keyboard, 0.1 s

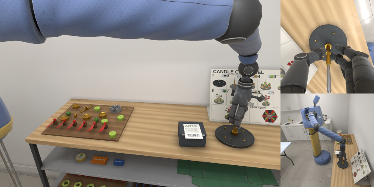R 446 540 829, 0 100 1, -71 1 -70, 15, tips 0 -13 176, 15 32 178, -15 16 176. Base. Camera 638, -2 41 91, 100 5 0

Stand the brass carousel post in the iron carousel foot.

> f1 s1 e11 x15 thumb 0 3 -2
